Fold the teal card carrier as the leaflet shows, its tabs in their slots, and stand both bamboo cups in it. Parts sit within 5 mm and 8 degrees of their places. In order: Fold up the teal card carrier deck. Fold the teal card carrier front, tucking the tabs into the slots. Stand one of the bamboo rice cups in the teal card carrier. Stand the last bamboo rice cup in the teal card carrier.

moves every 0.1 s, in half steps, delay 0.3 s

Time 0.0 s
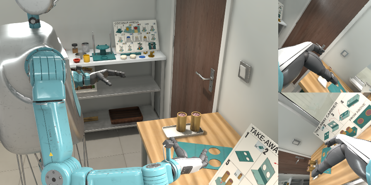C527 R539648435509505600592538490096t515488623i521606624m504606625e442650404 L468644564587509452451506413096t515512623i521394624m504394625e344644559

hold
Rm500498500
Ri498500500m500481499
Ri496500500m500456485
Ri495500500m501444462
Rm502457456
Ri498500500m502481467
Rm501495486
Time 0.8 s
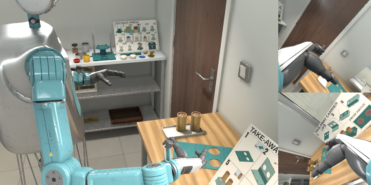C527 R539648435509505600592538490081t515488623i518606624m504563611e442650404 L468644564587509452451506413096t515512623i521394624m504394625e344644559

Rm501498493
Rm500500495
Lm500502500
Li498500500m500519499
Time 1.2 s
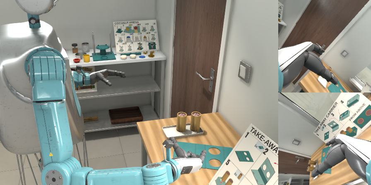C527 R539648435509505600592538490072t515488623i516605624m506543578e442650404 L468644564587509452451506413096t515512623i521394624m504394625e344644559

Li496500500m500544485
Li495500500m501556462
Lm502543456
Li498500500m502519467
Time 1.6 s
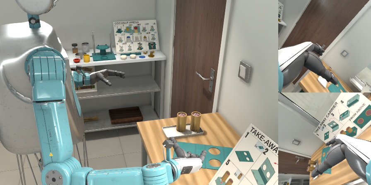C527 R539648435509505600592538490072t515488623i516605624m506544574e442650404 L468644564587509452451506413093t515512623i519394624m504414623e344644559

Lm501505486
Lm501502493
Li499501500m500500495
R500504510498498500500t500505501i499496501 L505500497506504501500t500494501i499506501
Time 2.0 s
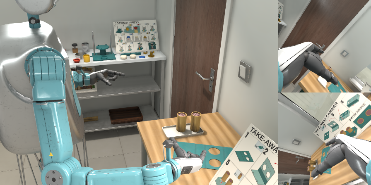C527 R539648435509505600592538490072t515488623i516605624m506544574e442650404 L468644564587509452451506413072t515512623i516395624m506456579e344644559

R498512526495496497500 L510500494514508503500t500489501i500511501
R497520545489492493500t500505501i500496501 L514502493522512503500t500488501i500514499
R496526557487490493500t500507501i500493501 L516504492528516505500t500489499i500513493
R496528565485490492500t500506500 L517504488532518506500t500489494i500513486
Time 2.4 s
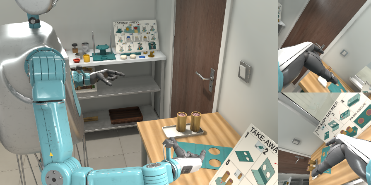C527 R539650438507507600592537491067t515491624i515602625m506544574e442650405 L469644563585512450448509415063t515507624i515401625m506456574e344644562

R493530570484488490500t500505500i500495500 L517504490532518506500t500487486i501512484
R492530574484488490500t500504500i500496500 L516506492532516506500t500489484i500504492
R492530574485488492500t500505500i500497500 L514506493532518506500t500495490i501503495
R490528576485490492500t500505500i500496500 L514506495532518506500t500496494
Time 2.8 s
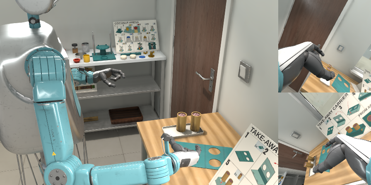C527 R537656451500517599595530495056t515498624i515595626m506544574e442652409 L473646561578527444438525426038t516491619i516420612m506456574e349642576

R488526575485490492500t500505500i500496500 L514508495532518506500t500499500i500501499
R487522577487490493500t500505500i500496500 L511508497532518506500t500495498i500504498m500500497
R485522577487490493500t500505500i500496500 L509510498532518506500t500501500i500501500m500501500
R483520576488490491500t500504500i500496500 L508510500532518506500t500498499i500503499m500501500
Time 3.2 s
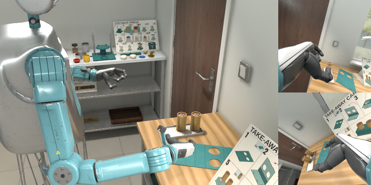C527 R535663468493528596597524500049t515504624i515590626m506544574e442654414 L476648559569543442428538442029t516484608i516423608m506456574e355637590

R481518576487490493500t500504500i500496500 L506510501532518506500t501500499i500499501m500500502
R479516575487490493500t500504500i500496500 L505508505532516506500t500499499i500501500
R477514577487490493500t500504500i500496500e504502516 L504508507532516506500i500498500
R475512576487492493500t500504500i500496500e505502514 L504510507532518506500i500499500
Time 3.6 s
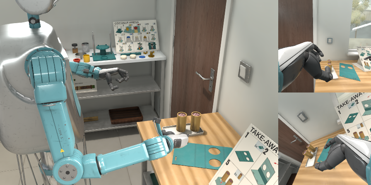C527 R531667484488537592598519505041t515509624i515586626m506544574e443656421 L477651559560559446420546462026t516482607i516425607m506457574e362629603

R473510576487492493500t500503500i500496500e508500510 L502510509532518506500
R469508575487490493500t500503500i500496500e509500513 L501510511532518506500
R467506574487490493500t500503500i500495500e512500511 L501510513532518506500
R463504573487490493500t500504500i500495500e517498508 L500508516531518508500
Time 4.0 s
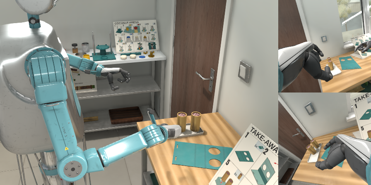C527 R525671500484546587598514510034t515513624i515581626m506544574e444656424 L477653561551573455415549484027t516482607i516424607m506456574e369618612

R461500573487490493500t500504500i500495500e518498513 L500508518531518508500
R460498570487490493500t500504500i500494500e514500520 L497508520532518506500
R458496570487490493500t500504500i500494500e518500521 L497508520532518506500
R454494569487490493500t500504500i500494500e522496518 L497506522532518506500
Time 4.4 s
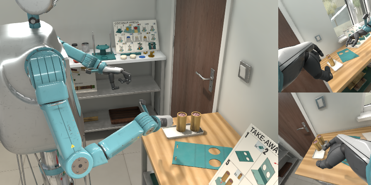C527 R518672516481555581598510517028t515517624i515575626m506544574e447656427 L477656565542585468411546507027t516482607i516424607m506456574e376608618

R451492566487490493500t500504500i500494500e527494517 L496504524532518506500
R448490561486488490500t500504500i500494500e529492517 L497504528532516506500
R444488558486488490500t500504500i500494500e532492522 L497504528532516506500
R442484558485488492500t500505500i500494500e537490526 L495502528533518506500
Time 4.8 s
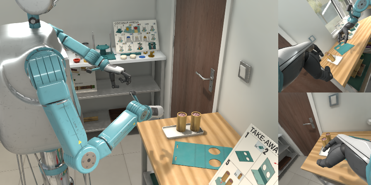C527 R508671531479564574597506523020t515521624i516568626m506544574e452655432 L476658571535592484412538528027t516482607i516424607m506456574e379600621

R440484553483488492500t500505500i500494500e540486528 L495502530533518506500
R441482547484486490500t499505500i500493500e531486534 L496500532532518506500
R443482539484486490500t500505500i501493500e515492539 L496498534532518506500
R449484531485488492500t500505500i501493500e505496538 L496498532527516507500
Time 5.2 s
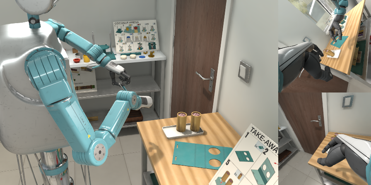C527 R495668542477573564595502531011t516526625i516561626m506544574e459653437 L475658578530595502415526547027t516482607i516424607m506456574e382595622

R460488521489492495500t500505500i501493499e501496531 L498498526523514506500
R474490512493494496500t500505500 L500498518516508502500
Rt499505500 L501498506508504502500
Rt500505500
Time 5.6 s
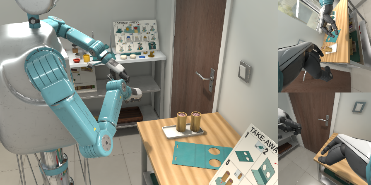C527 R484665549477581554592500538002t515532625i517554626m506544574e461652445 L474658585527594518421511560027t516482607i516424607m506456574e383591623

Rt500506500 L500500500500500500500
Rt500506500
hold
R500506500t501505498i501495499e500506502 L500504500e498510500
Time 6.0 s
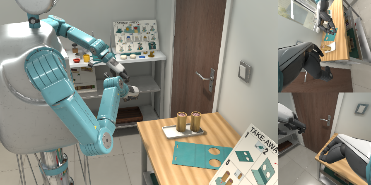C527 R483665549477582553592500540000t515537625i517551625m506544574e461651446 L474658586527594521422509562027t516482607i516424607m506456574e383591623

R500520500t501505498m500500497e501520502 L500520500e494532499
R500538500e501536502 L500538500e492556498
R502550500m500500497e500546500 L500548500e494566499
R500554500m500500497e498548500 L500554500e495568497
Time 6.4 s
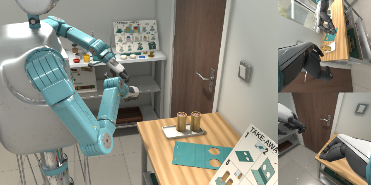C527 R483667549477582553592500540000t515540625i517551626m506544573e461653446 L474660586527594521422509562027t516482607i516424607m506456574e382594623

R500550500e500546500 L500550500e495564497
R500544500m500500498e501544502 L500544500e494560499
R500532500t500504499i500496499e505542505 L500532500e494554499
Re505530505 L500516500e494538499
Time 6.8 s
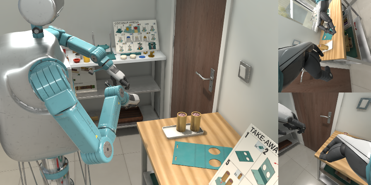C527 R483678549477582553592500540000t515540625i517551626m506544569e461663445 L474671586527594521422509562027t516482607i516424607m506456574e381608622

Le496518499
Ri501497499
Rt500504498i500499499m500500501
Rt500503499i501500500
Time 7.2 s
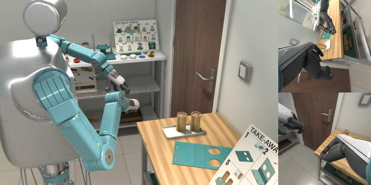C527 R483682549477582553592500540000t515539625i517550625m506544569e461670446 L474675586527594521422509562027t516482607i516424607m506456574e380616622

Rt500503499i500501500m500500503
R500502500t500504499
Rm500500503 B502501494
B505503484
B508505473
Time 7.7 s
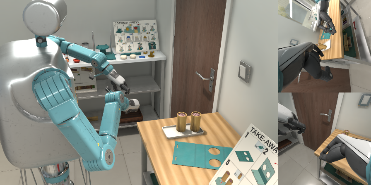C527 R483682549477582553592500540000t515538625i517549625m506544570e461670446 L474675586527594521422509562027t516482607i516424607m506456574e380616622

B512506463
B515508454
Rt500503499 B518509446
B520510438
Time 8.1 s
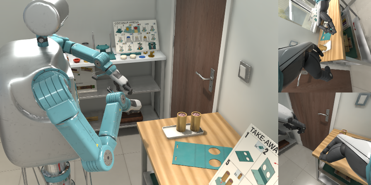C527 R488682547481582554594500534000t515538625i517549625m506544573e460670444 L482675584528594519426509567027t516482607i516424607m506456574e393616626

Ri500502500 B522511432
B523512428
B524512425
Rt500504499 B525512424
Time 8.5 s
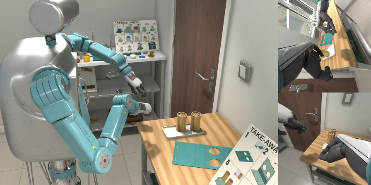C527 R504682537491582557599500517000t515538625i517549625m506544573e458670441 L504675575531594514439509579027t516482607i516424607m506456574e426616633

B525512424
B524512426
B523511429
B521510435
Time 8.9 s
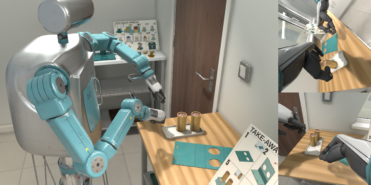C527 R521682521504582557600500493000t515538625i517549625m506544573e453670438 L529675558533594506459509591027t516482607i516424607m506456574e467616632

B519509441
B517509448
B514508457
R500500502 B510506467
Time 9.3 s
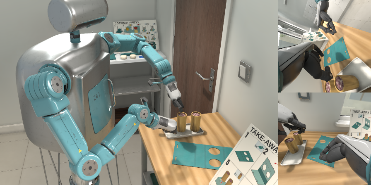C527 R532682503516582555596500472000t515538625i517549625m506544573e449670436 L549675537534594499479509597027t516482607i516424607m506456574e503616623

B507503478
Rt500503498 B503502489
hold
Ri500502500
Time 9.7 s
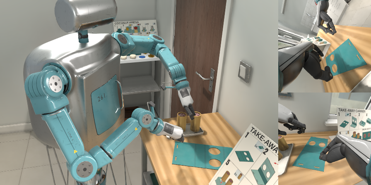C527 R537682491523582553592500460000t515538625i517549625m506544573e447670436 L558675523533594495492509599027t516482607i516424607m506456574e520616616

Rt500505499i500500499m500500499
Rm500500497
hold
Ri500502500m500500497
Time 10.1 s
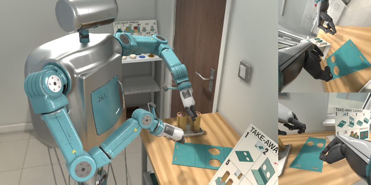C527 R537682491523582553591500459000t515538624i518549625m506544573e447670436 L558675522534594494493509599027t516482607i516424607m506456574e521616616

Rt500504498m500500499
Ri500502500
Rm500500501
Rt500505499i500501500
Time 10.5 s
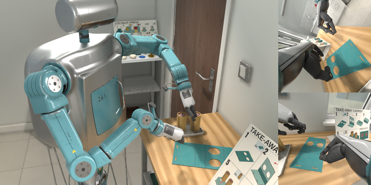C527 R537682491523582553591500459000t514538624i518549625m506544569e447670436 L558675522534594494493509599027t516482607i516424607m506456574e521616616

R502502500m500500499 L502502499
R506510501505500497500 L513516491501504504500
R512522503509500496500i500502500 L526534480504508509500
R518534502514502495500t500504498 L538548470505512514500
R523540506516502492500i500502500m500500501 L545556466506514516500
R527544507519500490500 L548560464506514518500
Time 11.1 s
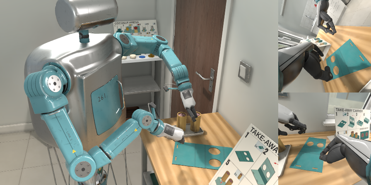C527 R538683491524580554591500459000t514538624i518549625m506544569e446670436 L560677521531595494494508600027t516482607i516424607m506456574e523619612

R529550507521500491500 L548560464504514517500
R529552507523502489500i500502500m500500499 L548558464504514516500
R529550507521502489500i500502500 L548560464506514516500
R527544507519502490500i500502500 L548560464506514516500
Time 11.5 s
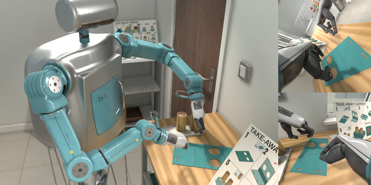C527 R543690492528573562591500459000t514538624i518549625m506544569e444671437 L568688514520598496502504600027t516482607i516424607m506456574e530625602

R523538506516500492500i500502500 L545558466505512514500
R517530504514500493500i500502500 L538548472505510512500
R512522503509502496500i500502500 L528534480504508507500
R506514501505502497500i500502500 L517520490503504503500
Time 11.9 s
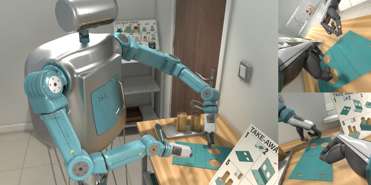C527 R550701495534559573591500458000t514538624i518549625m506544568e445671440 L579703506506600498514501599027t516482607i516424607m506456574e537635577

R504506501502500499500i500502500 L509510498502500500500
R502502500i500502500 L504504501
Ri500502500 L502502500500500500500
Ri500502500
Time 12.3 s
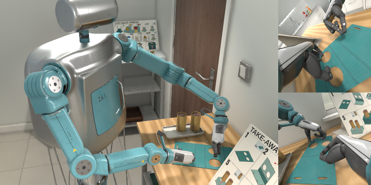C527 R552705495536553577591500458000t514538624i518549625m506544568e447670441 L583709502500600500519500598027t516482607i516424607m506456574e538637565

Ri500502500 L500500500
R500502502i500502500 L500502500
R500512500i500502500 L500512500
R500522500i500502500 L500522500
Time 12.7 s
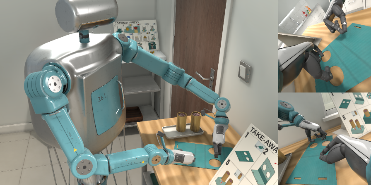C527 R553706495536553577591500458000t514538624i518549625m506544568e447670441 L584709502500600500519500598027t516482607i516424607m506456574e538637564

R502528500t500503499i500502500 L502526500
R502528500i500502500 L502526499
R500526500i500502500 L500522500
R500522500i500502500 L498518500
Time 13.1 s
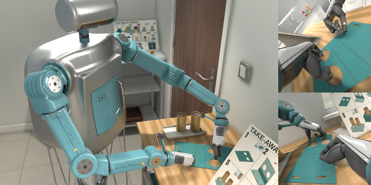C527 R553710495536553577591500458000t514538624i518549625m506544568e448670442 L584713502500600500519500598027t516482607i516424607m506456574e538638561

R498518500t499505498i500501499 L500512502
Rt498509497i501497498m500500499
Rt497510496i501496497m500500497
Rt497509496 Lt500501500
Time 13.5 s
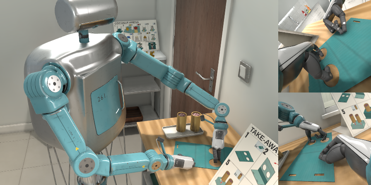C527 R553712495536552577591499458000t518538623i518549625m506544568e449670442 L584716502500600500519500598027t516482607i516424607m506456574e537640558

Rm500500497 Lt501497500i500502501
Ri500496498m500501497 Lt501495500i500505501
hold
Rt496506498 Li501505500
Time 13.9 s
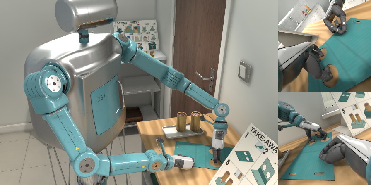C527 R553713495536552577591499458000t519540622i519551624m506544565e449670442 L584716502500600499519501598027t516482606i516424607m506456574e537640558

Rt496507498i500494498 Li500505500
Rt497508498i500493497 Li500505500
Rt497509498i500492497 Lt500504500i501505500
Rt497510498i500491497 Li501504500
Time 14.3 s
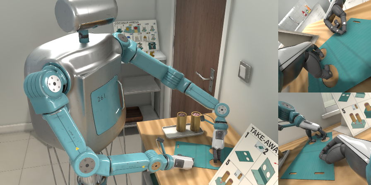C527 R553713495536552577591499458000t519540622i519551625m506545563e449670442 L584716502500600499519501598019t517477606i517430607m506456574e537640558

Li501504500
Ri500490497 Lt500498500i500501500
Rt497510497 L501504502t500495499i500502499m500500498
Rt497511497 Lm500500497
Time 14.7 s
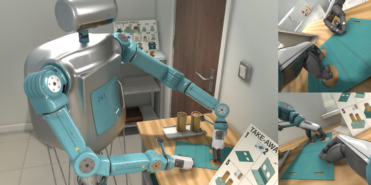C527 R553713495536552577591499458000t519541623i519551625m506545563e449670442 L584717502500600500519500598020t517480606i518435607m506456574e537640558

Ri500489496 Lt500496499i500503499m500500497
Lm500500497
Lt501496499i501505499m500500497
Rt498512496 Lm500500497
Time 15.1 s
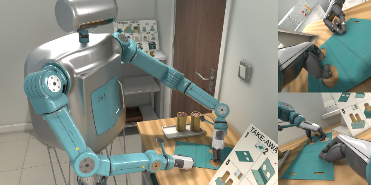C527 R553712495536552577591499458000t519541624i518551626m506545563e449670442 L584717502500600500519500598016t517476606i518434607m506456572e537640558

R498514500i501489496 Lt500496499i501506498m500500497
Lt500496498i501507497m500500497
Rt498511496i501490496 L502498500499500494500t500495498i501508497
Rt498510497 L500490500498500485500m500500499
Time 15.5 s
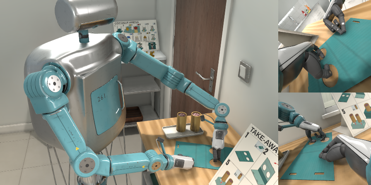C527 R553712495536552577591499458000t519541624i518551626m506545563e449670442 L584716502500600500519500598015t517475607i518434608m506456568e537640558

Rt497506498i500495498m500500501 L498480501496498476500t500494497i501509496
Rt497503500i500499500m500499504 L496474501493498469500t500493497e496490583
Rt497502499i500501500m500499507 L493474502492500465500t500493496i502510496
Rm500499507 L491472502492500465500t501492496m500500499
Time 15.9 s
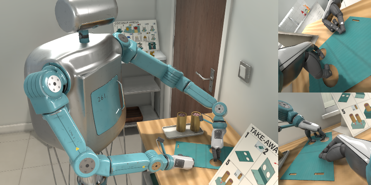C527 R553712495536552577591499458000t519540625i517550625m506545563e449670442 L584714502510599499519499598015t517475607i517434608m506456566e536640568

Rt497508497i501494498 L489474501492500465500t500490495i502513495
Rt497505499i500498500 L487474503492500465500t500489495m500499498
Rt497506499i500497499m500500501 L485474502492502465500t501488495
Rt497511497i501492497 L483476502492502465500t501488494i503514493
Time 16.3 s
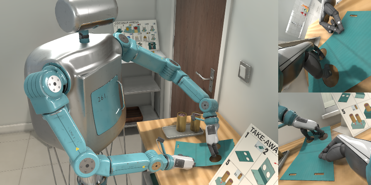C527 R553712495536552577591499458000t519540625i517550625m506544571e449670442 L583709502536593494518499598015t517475608i517434608m506456566e534637582

Rt497514495i501489496m500500497 L481478502492500465500t501487494
L479478501492500465500t501486493i503515492
Rt497512496i501490496 L479480501492500465500
Rt498508497i501493498m500500497 L479482503492500465500t501485493
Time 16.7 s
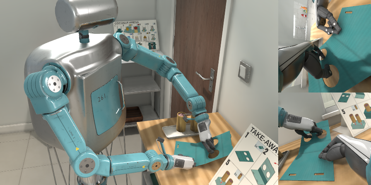C527 R553712495536552577591499458000t519541625i517551625m506544571e449670442 L580703503559580489519500598015t517475608i518435609m506455564e529639592

Rt497503499i500498500m500500499 L477484503493500463500t501485492i503516491m500500499
Rt497502499i500501500m500500502 L477486503493500463500
Rt497508498i501495499m500500504 L474488504495500464500t501484492i503517491
Rt498514495i502489496m500500501 L472488505495498464500
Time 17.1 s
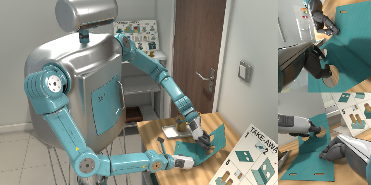C527 R553712495536552577591499458000t518540625i517550625m506544567e449670442 L576698503578561484519501598015t517475608i517435608m506455564e517649597

Rm500500497 L470488505493498463500
Rm500500497 L469490507492498465500
Rm500500497 L474494506493498469500
Rt498512496m500500497 L478496505496498474500
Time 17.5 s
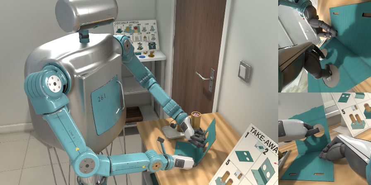C527 R553712495536552577591499458000t519541625i517551626m506544569e449670442 L571695504591537482520500598015t517475608i517435608m506455563e499660598

L487498503498498485500
Ri501490496m500501498
Rt498511496 L500498500
hold
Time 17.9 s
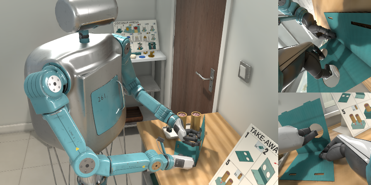C527 R553712495536552577591499458000t519541625i517551626m506544565e449670442 L566693505596520481519500598015t517475608i517435609m506455563e482667593

Rt498513495i502489496 L500498500t500486493i503513493m500500499
Rm500500499 Lt501486496i502510499m500501503
L500500500500500500500t501499509i500493513m499502522
Rt497512496 Lt499517517i500473518m498485550
Rt497511496i500489496 Lt498534514i502460512m498453556
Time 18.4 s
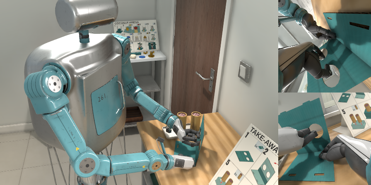C527 R553712495536552577591499458000t519541625i518551626m506545564e449670442 L567693505596519482519500598015t517475608i518435609m506455563e482667593

L500504500t499532507i504470503m499437540
Ri500490496 Lt499522499m500450515
Rt498508497i501493498m500500501 Lt499510497i502494498m500478502
Rt497502499i500499500m500500503 Lm500492499
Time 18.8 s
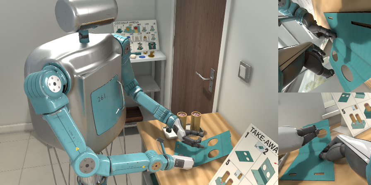C527 R553712496536552577591499458000t518541625i517551625m506545563e449670442 L566693505596519481519500598077t516502626i519400626m504419624e482667593

Rt497500499i500502500m500499506 Lt499503499
Rt497504498i500499499m500499507 Li500499500
Rt498508497i501495498m500499504
Rt497508498i500496499
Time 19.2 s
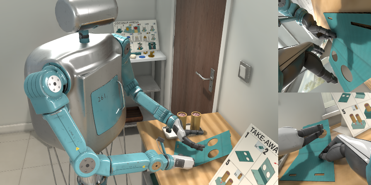C527 R553712495537552577591499458000t518540625i517550625m506544566e449670442 L566693505596519482519500598096t515511623i521394624m504395626e482667593

hold
Rt497507498i500497499
Rt497509498i501495499 L506496499498500508500
Rt497508498 L513488497496498517500
Rt497510497i501493497 L518482494496496526500
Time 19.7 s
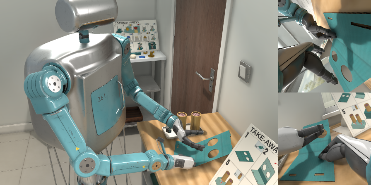C527 R553712495536552577591499458000t518540625i517550625m506543570e449670442 L566693505596519482519500598096t515513623i521394624m504394625e482667593

Rt497513495i501489496m500500497 L522480493494496532500
L524480494493498535500
Rm500500497 L526478494493498535500
Rt498510497i501491497m500500497 L526478494493496535500
